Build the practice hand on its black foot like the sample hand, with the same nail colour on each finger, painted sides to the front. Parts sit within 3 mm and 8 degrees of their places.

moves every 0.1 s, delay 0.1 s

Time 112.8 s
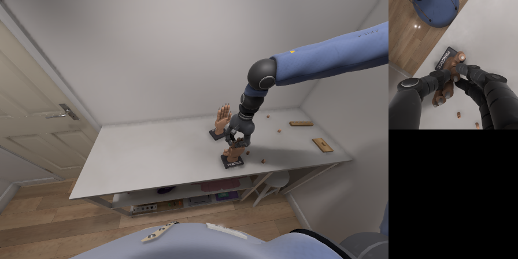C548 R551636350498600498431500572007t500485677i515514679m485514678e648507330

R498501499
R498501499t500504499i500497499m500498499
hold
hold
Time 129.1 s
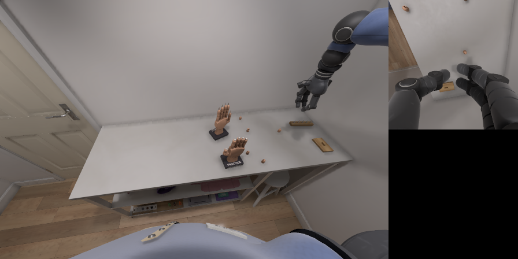C548 R656612399517598505516492598011t500482676i515516678m485516678e674506294

R560497528505514496500
R559498527505514496500
R557498527505513496500
R555500526505513496500
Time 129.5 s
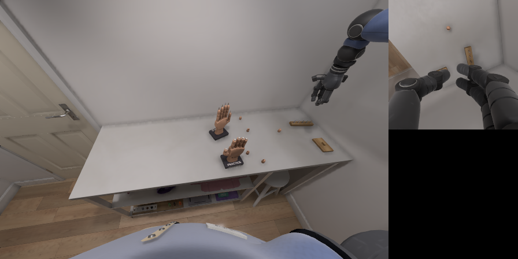C548 R683612411521598506537486592011t500482676i515516678m485516678e672510300

R552508524505512496500e489512526
R548519522504511496500e488517528
R542533521504509497500e489526529
R538546519505509497500e490533529
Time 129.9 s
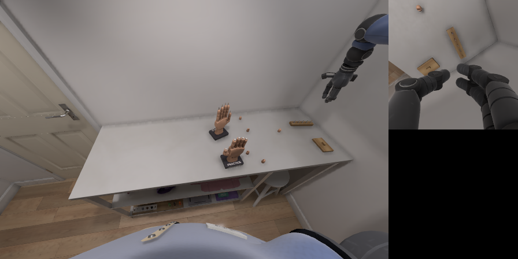C548 R706619422525597507552481583011t500482676i515516678m485516678e668516311

R533554516504508497500
R529559514504506497500
R524562512504505498500
R519561509503504498500
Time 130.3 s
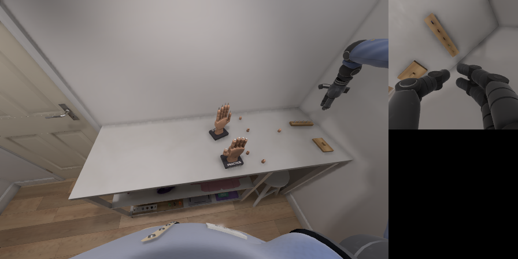C548 R721645428528596507561476576011t500482676i515516678m485516678e663534322

R513553507503503498500
R508544506e488551518
R504531503502501499500e489545513
R501518500e491530510
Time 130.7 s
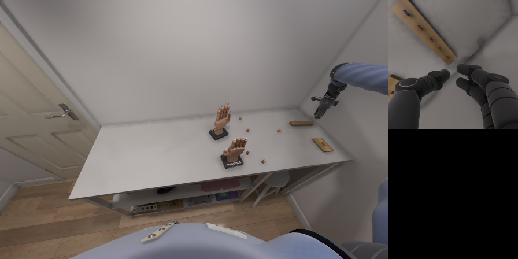C548 R728667431529595508564474572011t500482676i515516678m485516678e660551328

R499507499
hold
hold
hold
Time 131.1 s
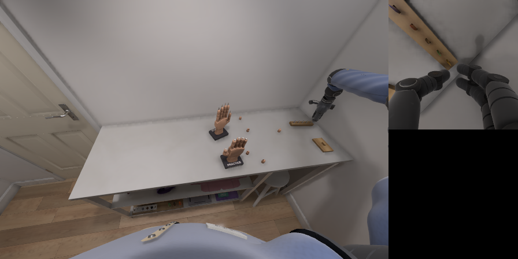C548 R728671432530595509564473572011t500482676i515516678m485516678e660554328

R498505499
R498511499
R498513498
R498511498t500504500i500495500m500497500
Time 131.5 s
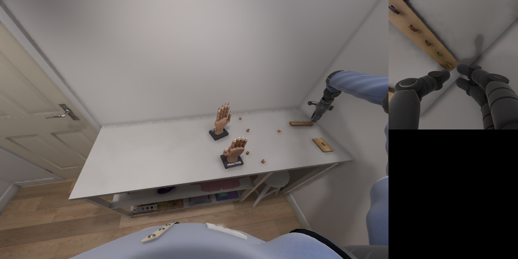C548 R728675432530595509564473572011t500482676i515516678m485516678e659557329

R498506498t500505500m500496500
Ri500494499m500496500
Rt500505500i500494499m500496500
Rt500505500m500496500
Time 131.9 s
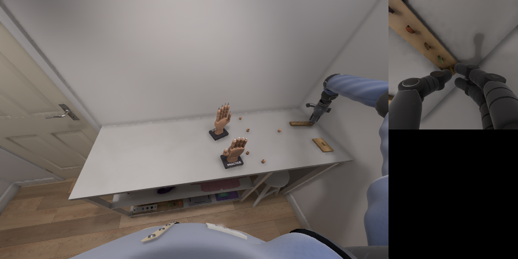C548 R728678432530595509564473572002t500487676i515510678m485513678e658558329

Ri500497500m500496500
R499498498t500499500i500501500m500496500
Rt500501499i500499499m500500499
Rm500501500
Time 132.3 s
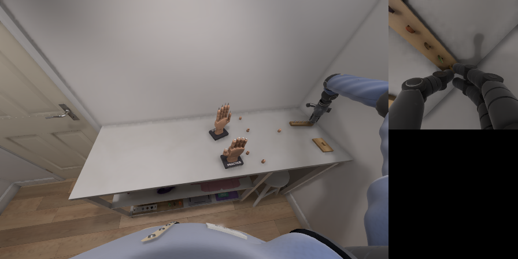C548 R728678432530595509564473572000t500490677i515508678m485508678e658558329

Rt500503500i500498500m500501500
R498496497t500502500
R498488497
R498480498500499500500i500497499
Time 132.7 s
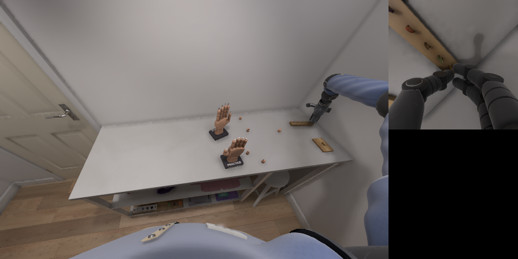C548 R728677432530595509564473572000t500491677i515508678m485509678e659557328

R496473498499497500500t500502499
R495471497498496500500
R494479497497494500500
R494490496495491500500
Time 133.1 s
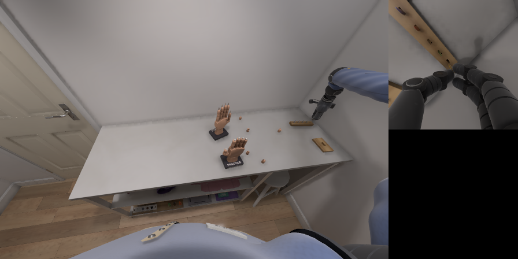C548 R727666432530595509560474575000t500491677i515508678m485509678e661551326

R492496497494488500500
R491498496494486500500
R489498495493484500500
R488497495493481500500
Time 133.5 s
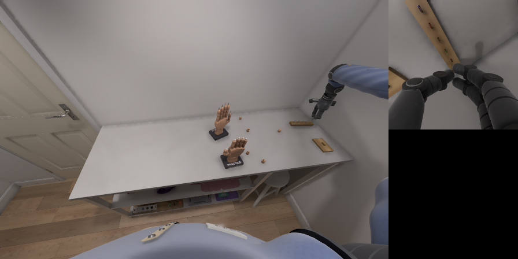C548 R724666431528596506544481588000t500491677i515508678m485509678e660549327

R486497495492478501500e494508508
R485498494491477501500e492511509
R484499494490474501500e489508512
R482499494489471502500e490507513
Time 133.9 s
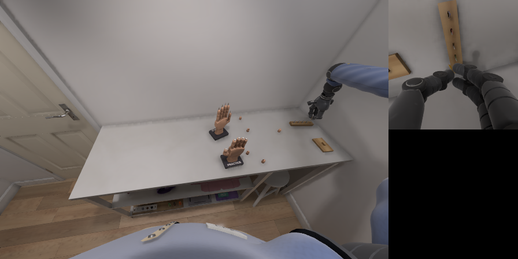C548 R718667429526597503512493599000t500491677i515508678m485509678e660550327

R480500494489469503500e490507511
R480498494488467503500e489502513
R479494494488465503500
R477496494488463504500
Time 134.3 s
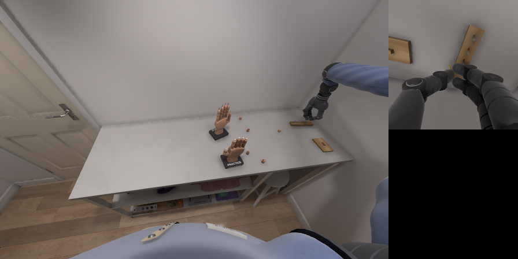C548 R710665427521598498463510592000t500491677i515508678m485509678e659544328

R477498493488463505500e489506513
R478498493489463506500e489506512
R479499492489463506500e488501513
R478498493489462506500e485497515
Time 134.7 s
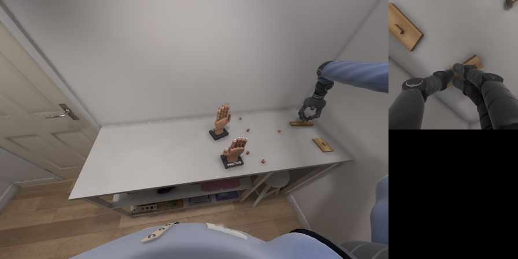C548 R700665425516598493418518554000t500491677i515508678m485509678e657542330

R478498494490462507500e486502514
R477498493491462508500e488507512
R478497493491463508500e488503512
R478498493491462509500
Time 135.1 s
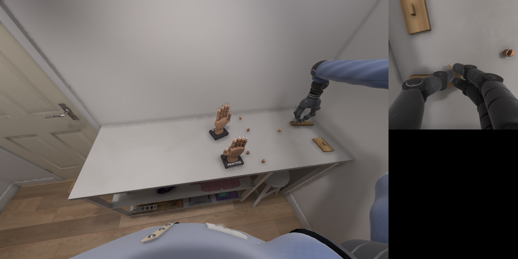C548 R692664422512598488401513505000t500491677i515508678m485509678e655540332

R478498494492462509500
R478499493493462510500
R478498493493463510500e489506511
R478498493494463511500
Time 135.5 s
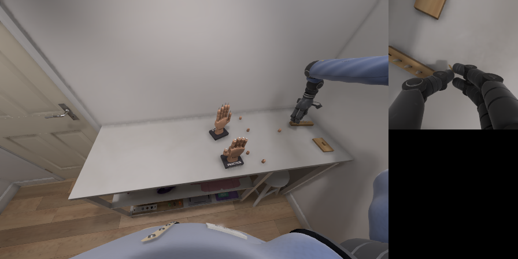C548 R682665420507598481419495442000t500491677i515508678m485509678e651537335

R479499493494464511500
R480498494495466511500
R481497495496469510500
R482498494496470510500e488508512
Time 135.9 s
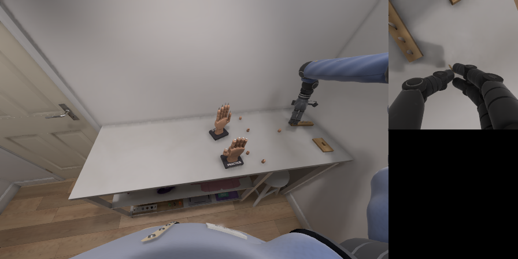C548 R673665418503597477456480412000t500491677i515508678m485509678e649535337

R483499494496473510500
R485499495497476509500
R487498496498478508500
R488497496498480508500
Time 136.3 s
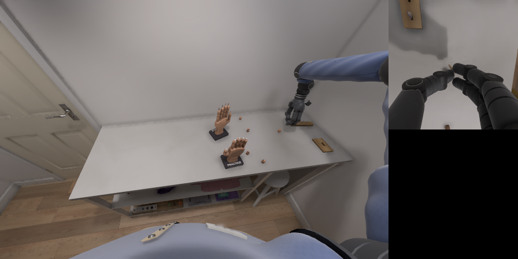C548 R666666415499596472504472404000t500491677i515508678m485509678e645534340

R489498495498483507500
R490498496499485506500
R492499497499488505500
R493500497499490504500e493511507
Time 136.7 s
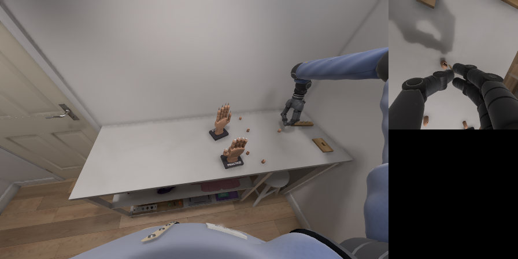C548 R662666414497595469531472409000t500491677i515508678m485509678e643533342

R494505498500493503500e497518505
R496511497500495503500
R498513497
R498511499500499500500
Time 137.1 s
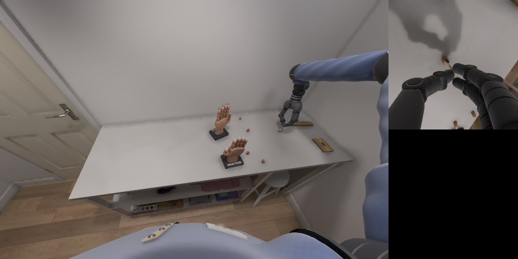C548 R660669414496595468542473413000t500491677i515508678m485509678e643537342

R498505499
hold
hold
hold
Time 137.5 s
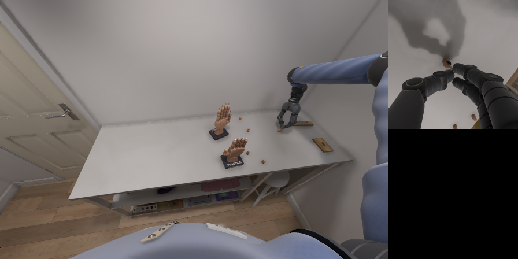C548 R660672414496595468542473413000t500491677i515508678m485509678e643538342

hold
hold
R499501499498498499500
R498503499497497498500
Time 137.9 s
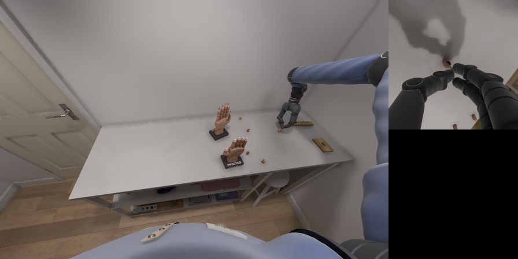C548 R660672414497594467543472414000t500491677i515508678m485509678e642539344

R497503500497497497500
R498502499
R497502499
R497501498500499500500
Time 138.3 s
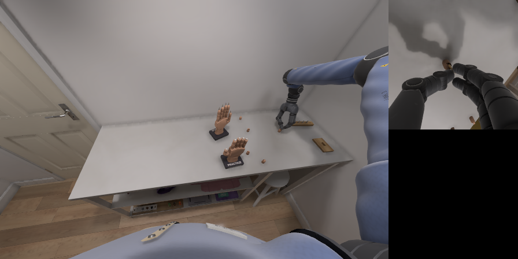C548 R659674414500593465544468416000t500491677i515508678m485509678e638541347

R497500498
R498500499
R499501499
R499501498
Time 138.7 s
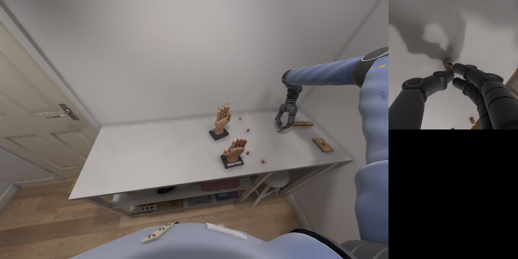C548 R659675414500593464545468417000t500491677i515508678m485509678e637542347

R499501498
R499500498
R499500498
hold
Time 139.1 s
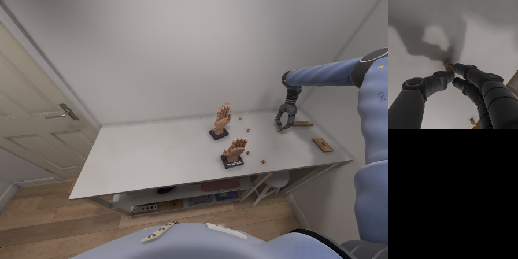C548 R659676414500593464545468417000t500492676i515508678m485509678e637542347

hold
Rt500500501
Rt500499500i500499499
Rt500499500i500501500
Rt500498500i500502500m500502500
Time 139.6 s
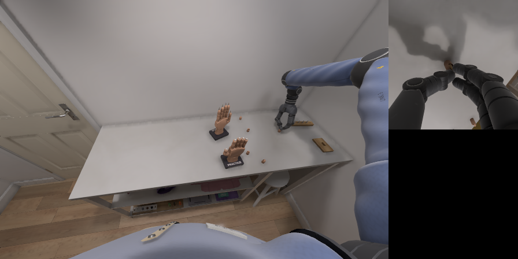C548 R659676414500593465545468417000t500492676i515509678m485509678e637542347

Rt500496500i500503500m500504500
Rt500495501i500504500m500505500
Rt500491501i500507500m500505500
Rt500489502i500505500
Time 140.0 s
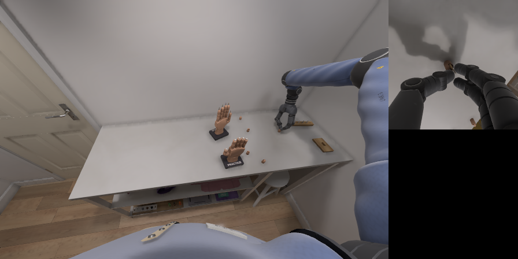C548 R659676414500593464545468417000t500491675i515512678m485513677e637542347

Rt500488502
Rt500489503
Rt500490503
R499500498
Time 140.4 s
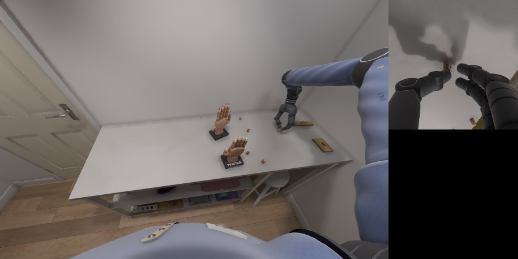C548 R659676415500594465545468416010t500484675i515516678m485516678e638542347

R499499498
R500493497t500494503
R500484498500501499500t500502501
R500475498500503498500t500505500
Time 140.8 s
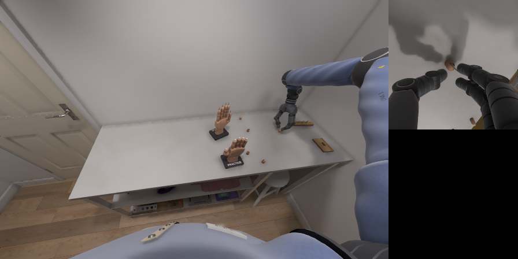C548 R659674414500594465545468416017t500476678i515516678m485516678e638539346

R500472498500505498500t500506499
R502478500501507497500
R504490499501509496500
R505497500501512495500
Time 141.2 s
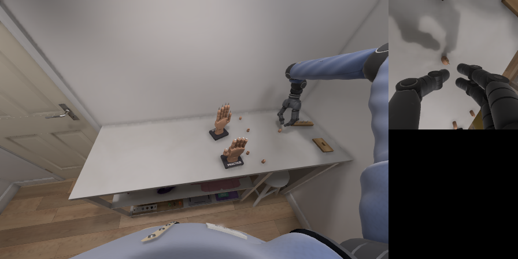C548 R660665415501594466536468412011t500482677i515516678m485516678e640535345

R506499501501514494500
R507498501502516493500
R508497500503518492500
R509497500503521491500
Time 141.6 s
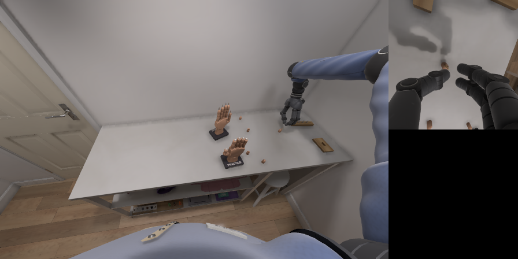C548 R664665416502595468512468406011t500482677i515516678m485516678e642537343

R510498501504523491500
R512499502504526490500
R514499502505528489500
R514498503506530489500
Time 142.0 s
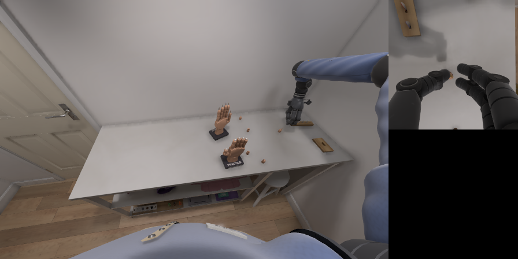C548 R669665417504596471477473407011t500482677i515516678m485516678e645539341

R515497503506533488500
R516498503507535488500
R516499503507536488500e503510498
R517498502508536489500
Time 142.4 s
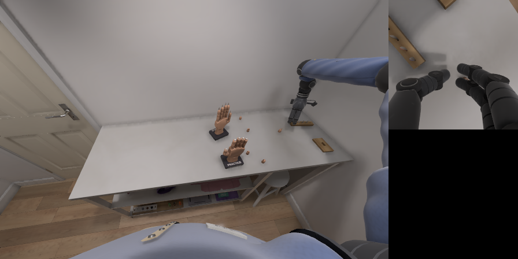C548 R677665419509597477426491433011t500482677i515516678m485516678e650542337

R517497504509537489500
R517498503509537490500
R517498503509537491500
R517498504510537491500
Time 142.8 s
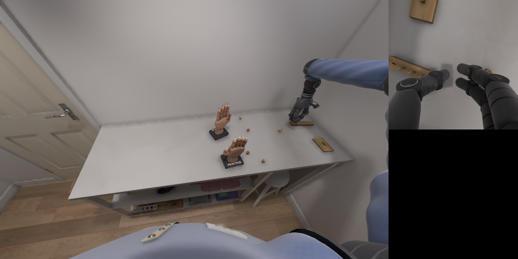C548 R684664421513598482403508477011t500482677i515516678m485516678e653543334

R517499504510537491500
R518498503511538492500e502511498
R517497503511537493500m500500501e502508499
R517498503511537493500
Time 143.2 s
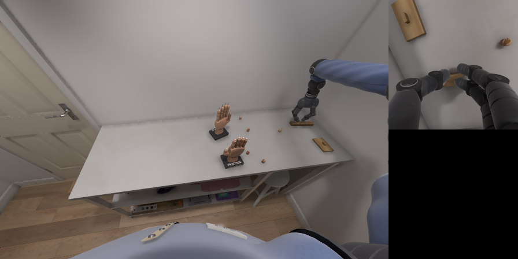C548 R693665424517598489408520535011t500482677i515516678m485516678e656547331

R516499503512537494500
R517498503513538495500
R518498503513538495500
R517498503513536495500
